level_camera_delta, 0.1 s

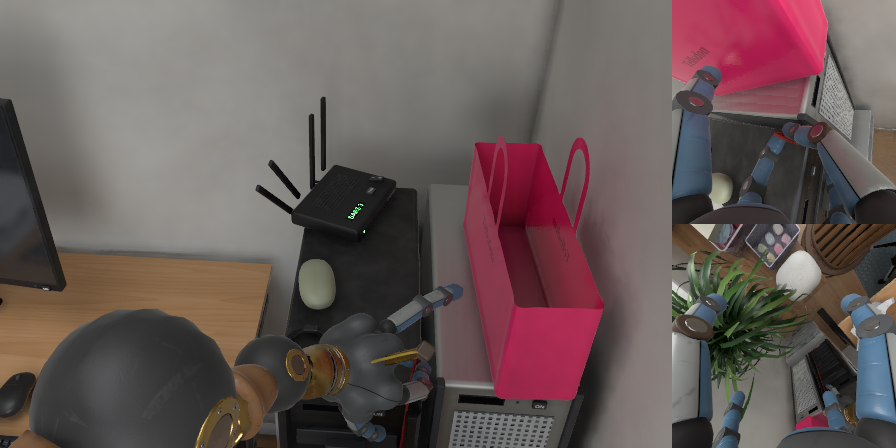R -81 522 188, 0 100 0, 8 0 100, 195, tips 0 -110 179, 109 0 179, 0 109 179, -109 0 179. L 111 744 660, 63 56 54, 65 0 -76, 2, tips 0 11 180, 116 0 177, 0 -10 180, -115 0 177. Camera 1889, 0 61 80, 100 -1 0

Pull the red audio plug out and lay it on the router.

R500500500500500500500 L492479504496498504498t500490495i500500500m500514493r500500500
